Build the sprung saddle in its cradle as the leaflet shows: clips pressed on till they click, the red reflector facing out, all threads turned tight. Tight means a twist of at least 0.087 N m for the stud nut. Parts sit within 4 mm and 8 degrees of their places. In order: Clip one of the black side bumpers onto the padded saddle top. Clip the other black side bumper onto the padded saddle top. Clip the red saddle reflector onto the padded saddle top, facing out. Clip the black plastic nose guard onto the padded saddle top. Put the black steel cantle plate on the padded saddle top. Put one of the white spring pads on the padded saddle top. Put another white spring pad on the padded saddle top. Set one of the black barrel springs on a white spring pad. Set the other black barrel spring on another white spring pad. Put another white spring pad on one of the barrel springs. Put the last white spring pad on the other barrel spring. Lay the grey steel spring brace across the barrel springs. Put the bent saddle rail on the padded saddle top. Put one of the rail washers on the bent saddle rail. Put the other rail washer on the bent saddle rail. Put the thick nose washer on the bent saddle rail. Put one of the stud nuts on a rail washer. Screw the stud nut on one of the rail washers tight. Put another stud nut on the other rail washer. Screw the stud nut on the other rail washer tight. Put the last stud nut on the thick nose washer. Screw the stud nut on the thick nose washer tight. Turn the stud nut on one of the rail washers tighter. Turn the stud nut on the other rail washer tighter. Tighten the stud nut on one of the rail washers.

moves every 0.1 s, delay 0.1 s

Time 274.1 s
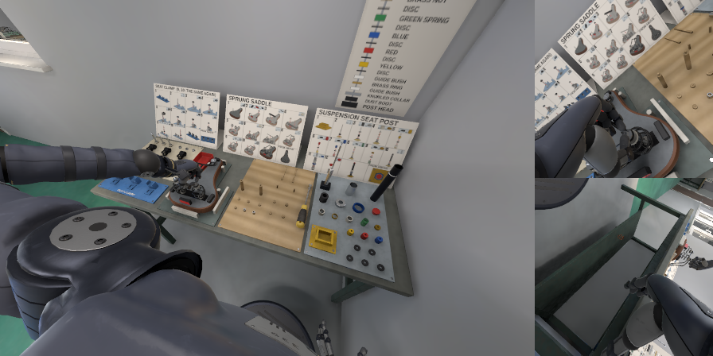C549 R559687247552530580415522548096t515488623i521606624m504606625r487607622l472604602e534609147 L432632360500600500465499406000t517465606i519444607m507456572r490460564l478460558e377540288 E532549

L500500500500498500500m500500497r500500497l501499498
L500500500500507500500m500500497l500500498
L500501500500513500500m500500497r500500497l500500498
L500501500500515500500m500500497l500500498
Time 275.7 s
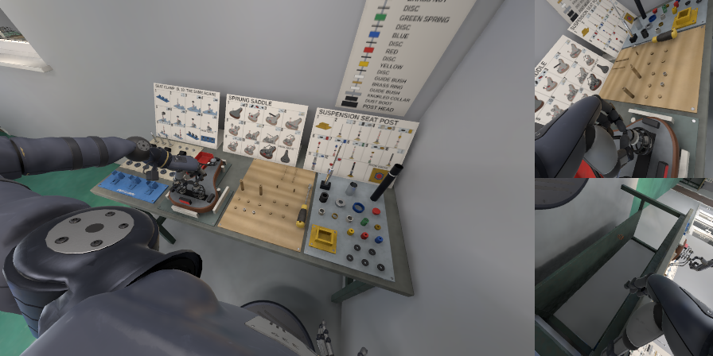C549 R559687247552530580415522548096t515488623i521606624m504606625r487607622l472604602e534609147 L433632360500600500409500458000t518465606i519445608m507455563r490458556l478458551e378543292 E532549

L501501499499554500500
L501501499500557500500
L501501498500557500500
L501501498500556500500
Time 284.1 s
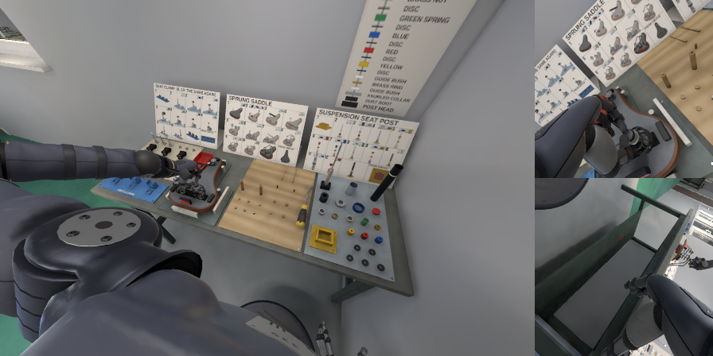C549 R559687247552530580415522547096t515488623i521606624m504606625r487607622l472604602e535609147 L432632360500600500466500406000t517465606i520445608m506457566r490460558l479460553e378538289 E532549

L500501499500511500500t502493496m500499498r499499499l500499498
L500501499500511500500
L501501499500511500500
L501501499500511500500m500499499r500499499
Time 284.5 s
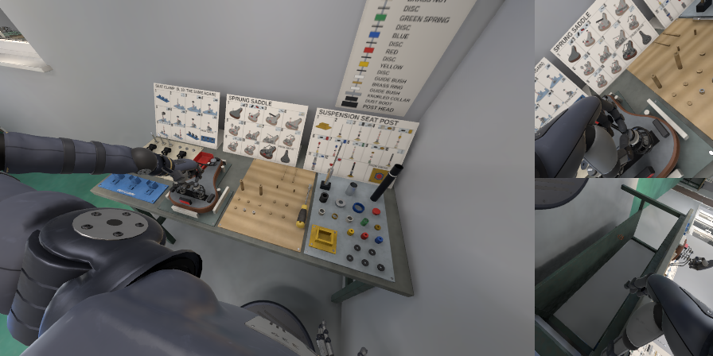C549 R559687247552530580415522548096t515488623i521606624m504606625r487607622l472604602e535609147 L432632360500600500450500414000t517465606i520445608m506456563r490459557l478459551e381532292 E532549

L501501499500511500500e509486512
L498501500500511501500e502498503
L499501500500511501500e491516490
L500501500500514500500
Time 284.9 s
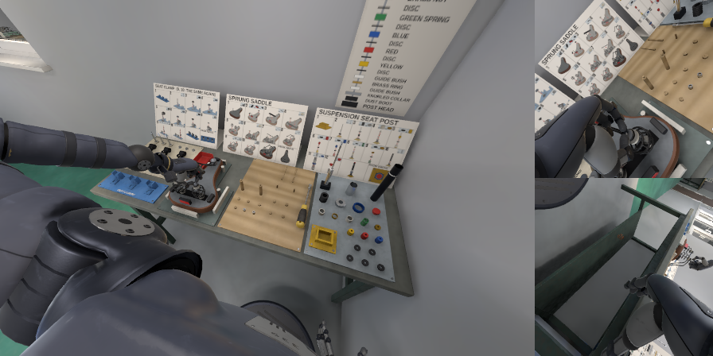C549 R559687247552530580415522548096t515488623i521606624m504606625r487607622l472604602e534609147 L432632360499600500437499422000t517465606i520445608m506455563r490458556l478458551e380532293 E532549

L500501499500517499500
L500501499500518499500
L501501499500518500500
L501501499500518500500
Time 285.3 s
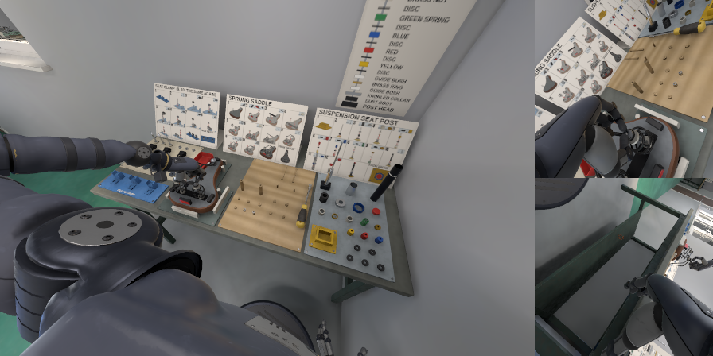C549 R559687247552530580415522547096t515488623i521606624m504606625r487607622l472604602e534609147 L433632360500600500421500438000t517465606i520445608m506455563r490458556l478458551e379539291 E532549

L500501499500518500500
L501501499500525500500
L501502499500540501500
L501501498500552500500
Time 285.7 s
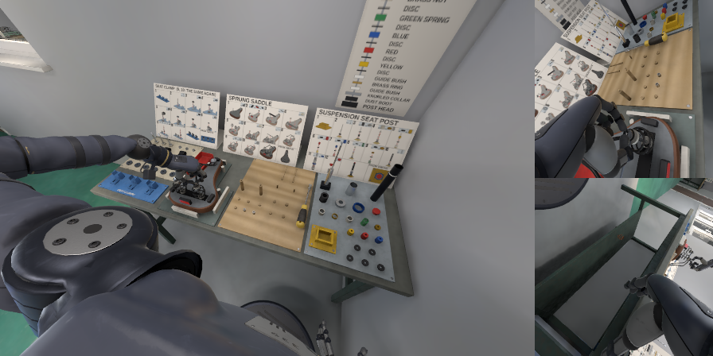C549 R559687247552530580415522547096t515488623i521606624m504606625r487607622l472604602e534609147 L433632360500600500405500469000t517465606i520445608m506455563r490458556l478458551e378545293 E532549

L501501498499557500500
L501501497499557500500
L500501497500555500500
L500501498500546501500
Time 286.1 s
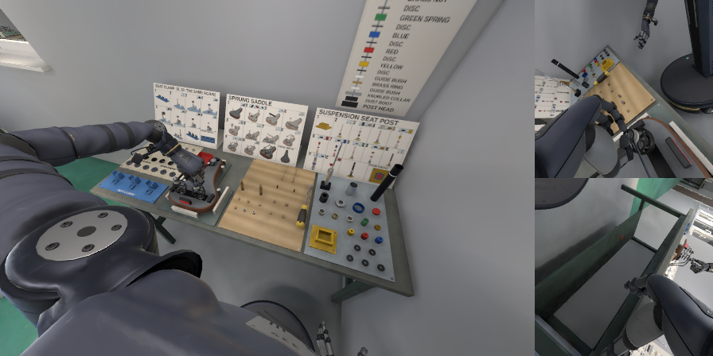C549 R559687247552530580415522547096t515488623i521606624m504606625r487607622l472604602e534609146 L434632359501600500413501549000t517465606i520445608m506455563r490458556l478458551e385552307 E532549

L499501498500526501500
hold
hold
L499500499500500500500
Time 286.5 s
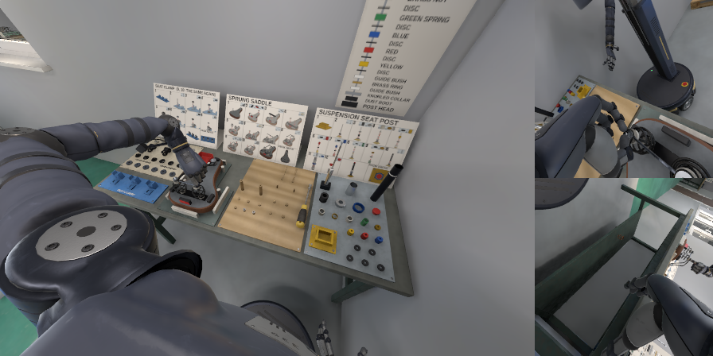C549 R559687247552530580415522547096t515488623i521606624m504606625r487607622l472604602e534609147 L434632359500600500433500575000t517465606i520445608m506455563r490458556l478458551e390556315 E532549

hold
Lt503492496i500507496r500499499
hold
hold
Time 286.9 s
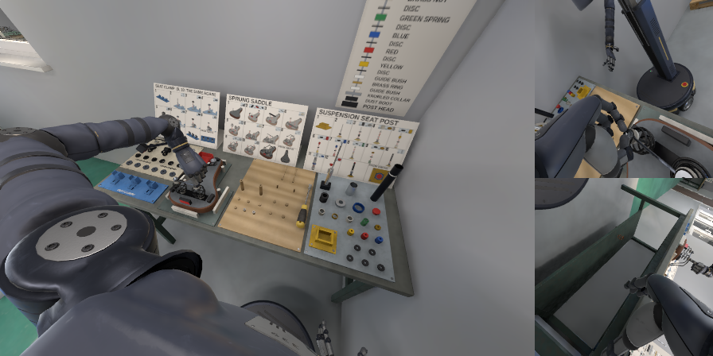C549 R559687247552530580415522548096t515488623i521606624m504606625r487607622l472604602e534609147 L434632359501600500434501575000t517465606i519445608m506455563r490458556l478458551e390556315 E532549

Lt501496498i500503498
L499501499500499501500t499500500i501500500r500501500
L498501499500485501500t500502500i501498500
L498501500500463501500t500503500i501497500
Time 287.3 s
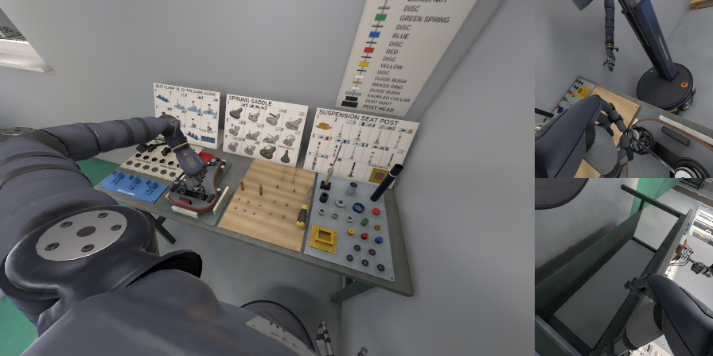C549 R559687247552530580415522548096t515488623i521606624m504606625r487607622l472604602e534609147 L434632359500600500432501574001t517466606i519445608m506455563r490458556l478458551e390556315 E532549

L498499501501448501500t500503500i500496500
L498498501501442500500t501500500i499496500m500501503r500501502l500501501
L499498501501441500500t500499500m500501507r500501506l500501503
L499499502500440500500m500502507r500501505l501502506
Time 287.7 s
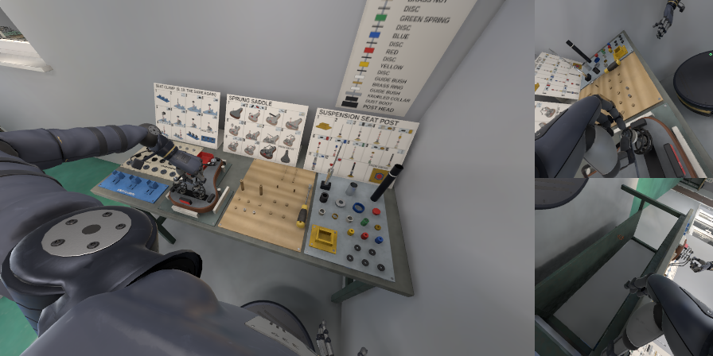C549 R559687247552530580415522548096t515488623i521606624m504606625r487607622l472604602e535609147 L433632359499600499400499498004t518467606i519440608m506456566r490459558l478459552e381548299 E532549

L499499502501450500500m500501507l500500504e491480472
L499499501501466499500m500500505r500499504l500501502
L499499500501477499500l500500502
L499500501501480500500
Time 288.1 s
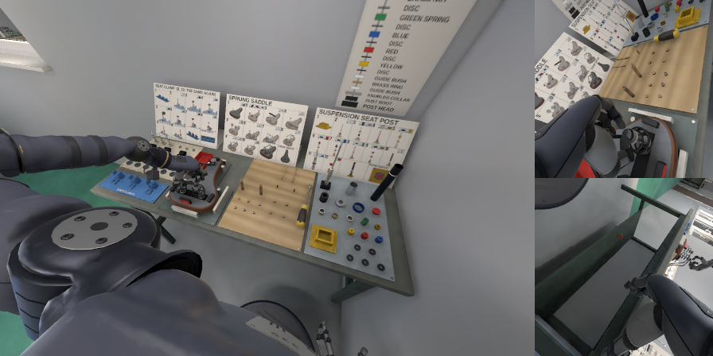C549 R559687247552530580415522548096t515488623i521606624m504606625r487607622l472604602e535608147 L433632360500600499417499445004t517467606i519439608m506457573r490459563l478460556e379540292 E532549

L499500501501481500500m500500501r500500502
L499500500501481500500l500500502
L499500500500483501500t500495500i500505499r500501502l501501502e509477510
L501500499500486500500
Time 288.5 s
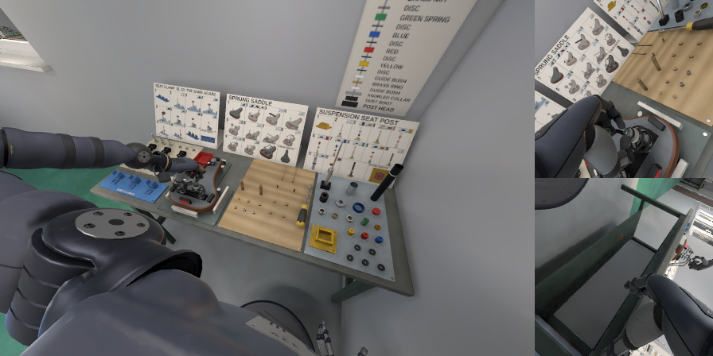C549 R559687247552530580415522548096t515488623i521606624m504606625r487607622l472604602e534609147 L432632360499600500435499424003t517466606i519440608m506457574r490459565l478461559e381532294 E532549

L502500499500488499500i500505500
L501500499500488499500t501502500i499500500
L500500500500488500500t501499498i500503498r500500499e493514491
L499501500500488500500t501496497i501505497m500500497r500500497l500499498
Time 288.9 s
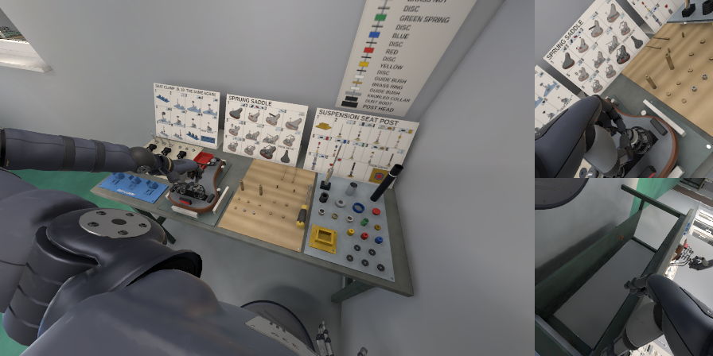C549 R559687247552530580415522548096t515488623i521606624m504606625r487607622l472604602e535609147 L433632360500600500449500414000t518465606i518443608m506457574r490460566l479461559e380533292 E532549

L499501500500488500500t501493497i502508496l501500497
L499500500500488500500t501493497m500500497r500500497
L499501500500489500500m500500497r500500497l501500497
L500501500500490500500m500500497
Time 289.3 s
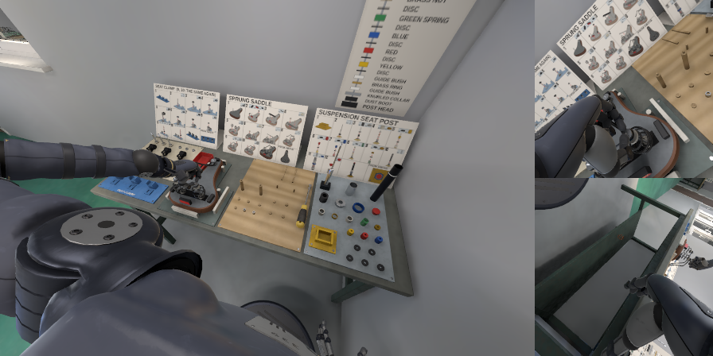C549 R559687247552530580415522547096t515488623i521606624m504606625r487607622l472604602e534609147 L432632360500600500463500407000t517464606i520444608m506457571r490460563l479461557e378537290 E532549

L500501500500493501500m500500497r500500497l500500498
L500501500500498501500m500500497r500500497l500500498e499504499
L500501500500504500500e500501499
L500501500499509500500m500500497r499499497l500499498e501497501
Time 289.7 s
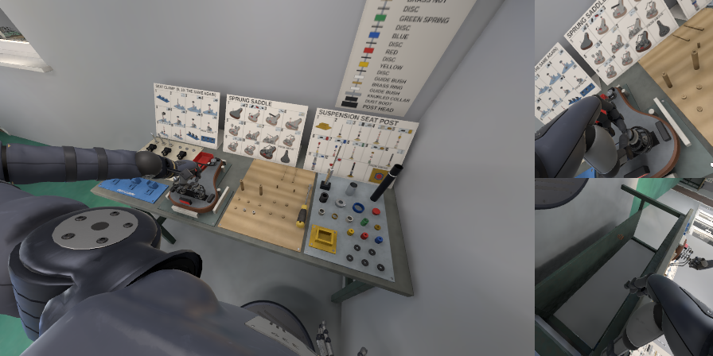C549 R559687247552530580415522548096t515488623i521606624m504606625r487607622l472604602e534609147 L432632360500600500468500405000t517464606i520444608m507457567r491460559l479461553e378539289 E532549

L500501500499511500500
L500501500500510500500
L500501500500510500500m500499498r500499498l500499499
L500501500500511500500
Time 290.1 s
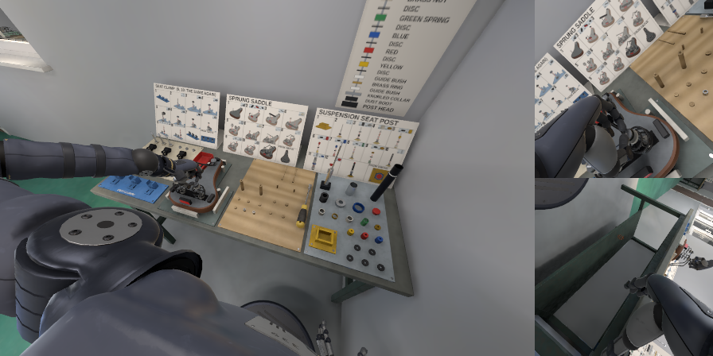C549 R559687247552530580415522548096t515488623i521606624m504606625r487607622l472604602e534609147 L432632360500600500454499411000t517464606i520444608m507456564r490459557l479460552e379536290 E532549

L500501500500511500500
L500501499500510500500
L500501500500510500500t502493496m500499499r500498499l500499500
L500501500500510500500e506491509
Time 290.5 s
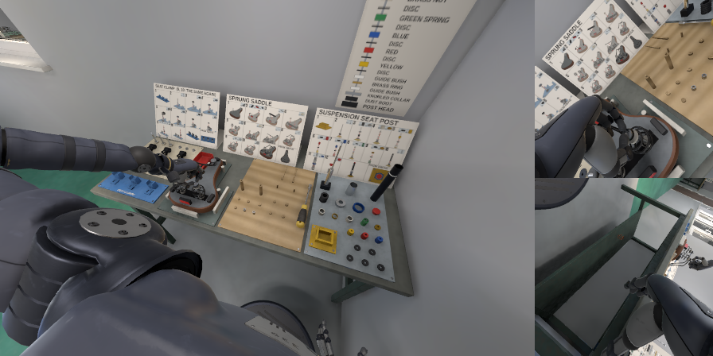C549 R559687247552530580415522548096t515488623i521606624m504606625r487607622l472604602e534609147 L432632360500600499441499419000t517464606i520444608m506455563r490458556l478459551e382530294 E532549

L499501500500511500500
L499501500500515500500
L500501500501518500500
L500501500501520500500
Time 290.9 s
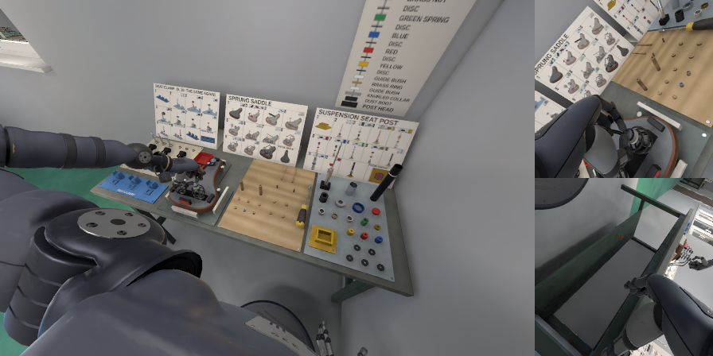C549 R559687247552530580415522548096t515488623i521606624m504606625r487607622l472604602e534609147 L432632360499600500426499433000t517464606i520444608m506455562r490457555l478458551e379536292 E532549

L501501500500520500500
L501501500499519500500
L501501499500524500500
L501501499500539500500
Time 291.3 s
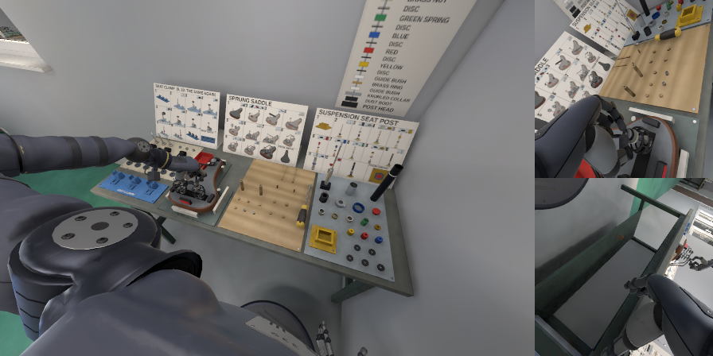C549 R559687247552530580415522547096t515488623i521606624m504606625r487607622l472604602e534609147 L433632360499600500411499454000t517464606i520444608m506455562r490457555l478458551e379542292 E532549

L501501499499552500500t503493497
L501501498499558500500
L501501498500558500500
L501501497500556500500
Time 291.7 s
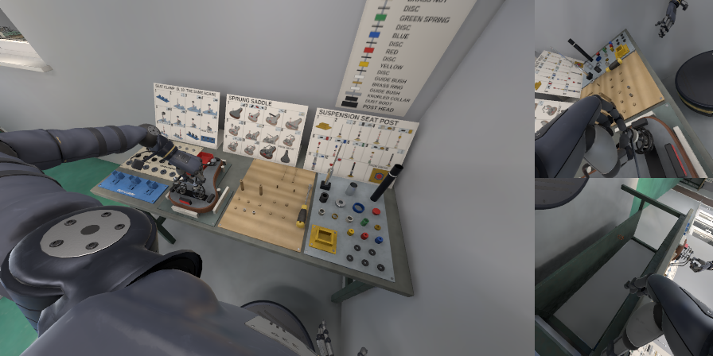C549 R559687247552530580415522547096t515488623i521606624m504606625r487607622l472604602e534609146 L433632359500600500404500528000t517464606i520444608m506455562r490457555l478458551e382550302 E532549

L500501497499548500500t502495498i500505498
L500501498499528501500t500499499i500501499
L499500499500504501500t500501500i500498500
L499500499500475501500t499502500i500497500
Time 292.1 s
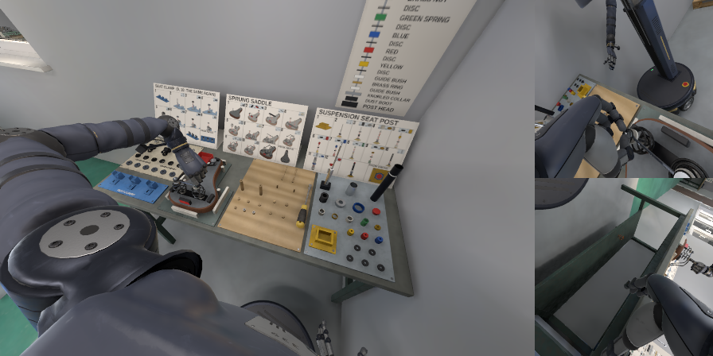C549 R559687247552530580415522547096t515488623i521606624m504606625r487607622l472604602e534609146 L433632359500600500431500573001t518465606i519444607m506455562r490457555l478458551e389556314 E532549

L499499500500453500500t500502500i500497500
L499499501501444500500t500501500i500497500m500501503r500501502l500501501
L498498502501442500500i499498500m500502507r500504504l500500503
L499498502501440500500m500502508r500501505l500501504e483479461
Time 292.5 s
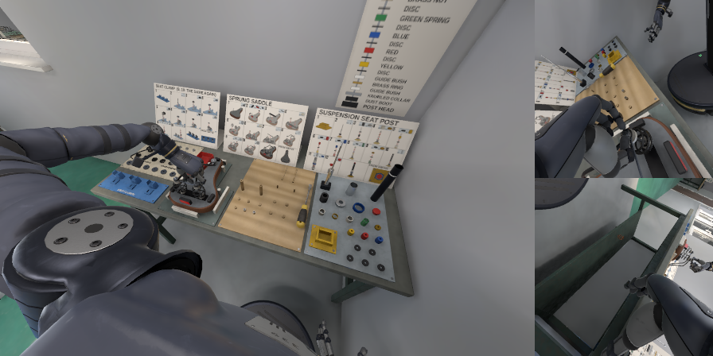C549 R559687247552530580415522548096t515488623i521606624m504606625r487607622l472604602e535609147 L433632359499600500401499517004t517467606i519441608m506455564r490457556l478459552e384551305 E532549

L499499501501445500500i499499500m500501507r500501503l501503504
L500499501501460499500m500500505r500500506l501502505
L499499500501474499500
L499499501501480499500m500500502r500501505
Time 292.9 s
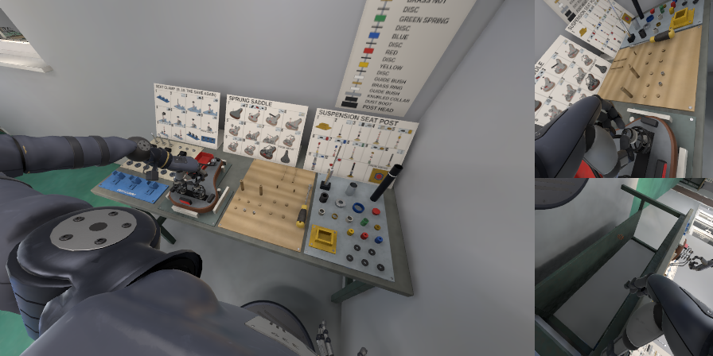C549 R559687247552530580415522548096t515488623i521606624m504606625r487607622l472604602e534609147 L433632360499600499415499448003t517467606i518439608m507457573r490460564l479461558e379541292 E532549

L500500501500482500500r500500502l500500502
L499500500500482500500
L499500500501482500500t500498500i500502500
L499500500501484501500t500495500i500505500m500499501
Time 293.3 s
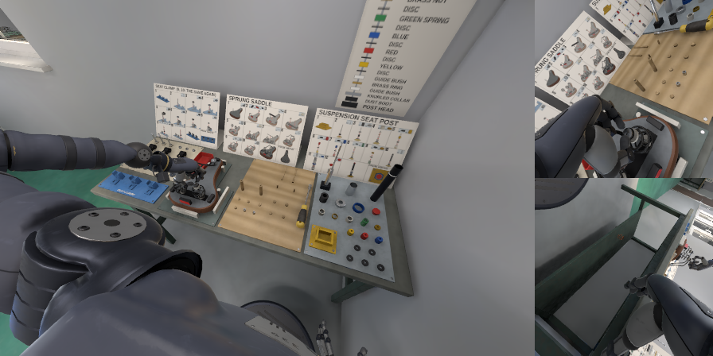C549 R559687247552530580415522548096t515488623i521606624m504606625r487607622l472604602e534609147 L432632360500600500432500427003t518466606i518439608m507457574r490460566l478461560e381533293 E532549

L501500500500489500500
L503500498499491499500i501505500e501498500
L501500499500490499500t500502499i500501499
L499501500500490500500t501498498i500503498m500500498r500500499l501500499
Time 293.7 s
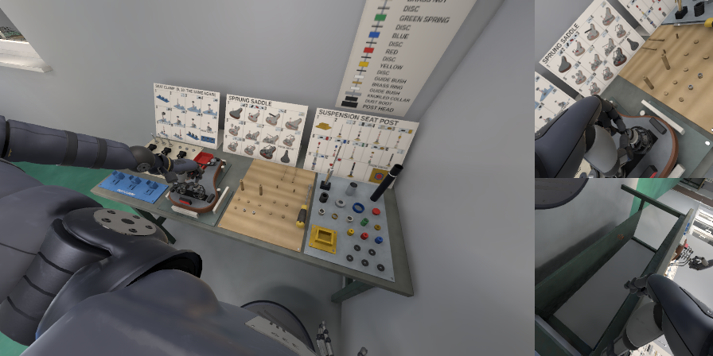C549 R559687247552530580415522548096t515488623i521606624m504606625r487607622l472604602e534609147 L432632359500600500443499418000t517464607i519443609m507456574r490460566l478461560e383528296 E532549

L499501500500490500500t502495496i501506496m500500497r500500497l501500497
L499500500500490500500t501494497i501507496m500500497e496509494
L500500500500491500500t501493497i502508496m500500497r500500497l501500497
L500500500500491500500m500500497r500500497l501500497
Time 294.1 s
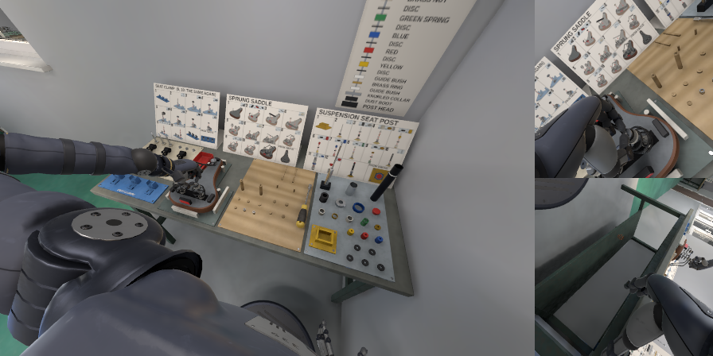C549 R559687247552530580415522548096t515488623i521606624m504606625r487607622l472604602e534609147 L432632360500600500456500410000t517464606i519444608m507456571r490460563l479461557e379535291 E532549

L500500500500490500500m500500497
L500501499500490500500m500500497r500500497l500500498
L500501500500493501500i500507496m500500497r500500497l500500498
L500501500500496501500
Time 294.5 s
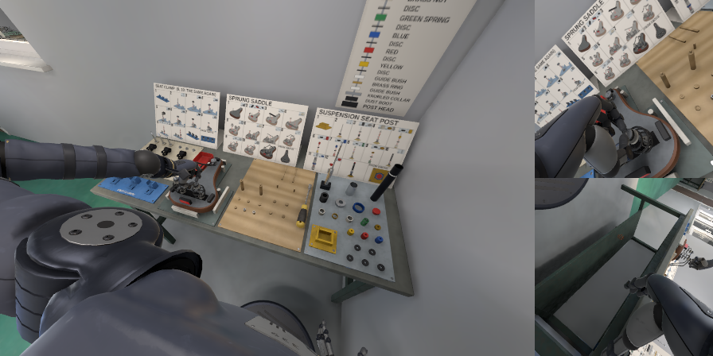C549 R559687247552530580415522547096t515488623i521606624m504606625r487607622l472604602e535609147 L432632360500600500469500405000t517464606i519444608m507456567r491460560l479461554e378538290 E532549

L500501500500500500500m500500497r499499498l500499498
L500501500500506500500
L500501500500510500500
L500501500499511500500m500499498r500499499l500499499
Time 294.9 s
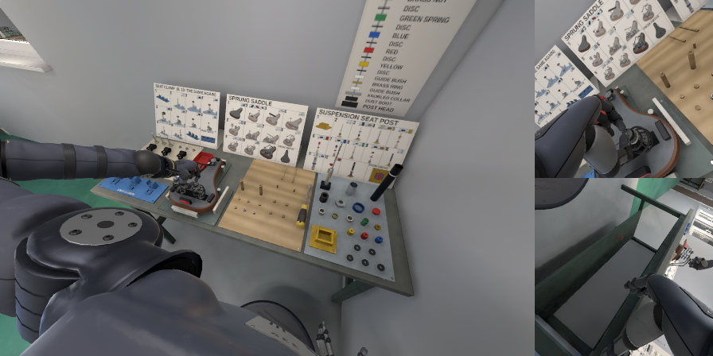C549 R559687247552530580415522548096t515488623i521606624m504606625r487607622l472604602e535609147 L432632360500600500463500407000t517464606i519444608m507456564r490459558l479460552e379537290 E532549

L500501500499511500500
L500501499500511500500
L500501499500511500500r500499499l500499499e505490507
L500501499500511500500
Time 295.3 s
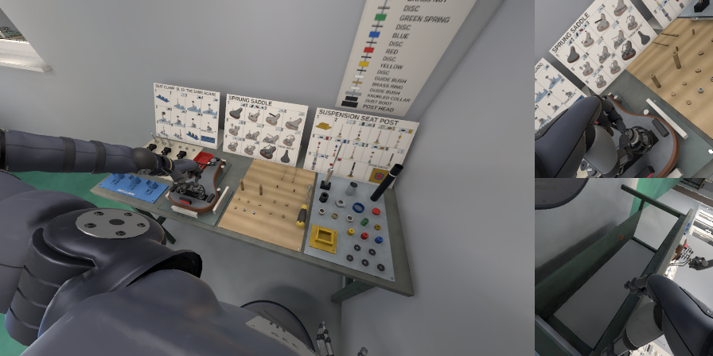C549 R559687247552530580415522548096t515488623i521606624m504606625r487607622l472604602e534609147 L432632360500600500450500413000t517464606i519444608m507455563r490459557l478459551e380533292 E532549

L500501500500511500500e508487511
L498501501501510501500e500502501
L499501500501511501500e491518490
L500501500500515500500
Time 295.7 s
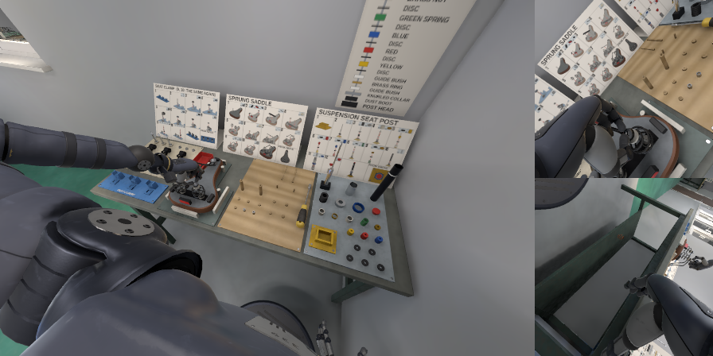C549 R559687247552530580415522548096t515488623i521606624m504606625r487607622l472604602e534609147 L432632360499600500436499423000t517464606i519444608m507455563r490458556l478458551e380532293 E532549

L500501500499517499500
L501501499500518499500
L501501499500518500500
L501501499500517500500
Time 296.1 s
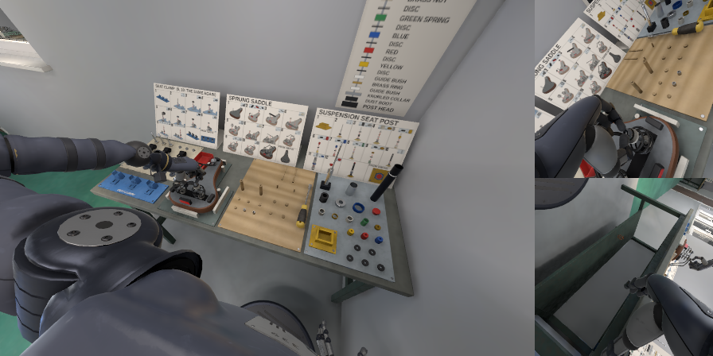C549 R559687247552530580415522547096t515488623i521606624m504606625r487607622l472604602e534609147 L433632360500600500418500442000t517464606i519444608m507455563r490458556l478458551e378541291 E532549

L501501499500517500500
L501501499500526500500
L501501499500542501500
L502501498500553500500
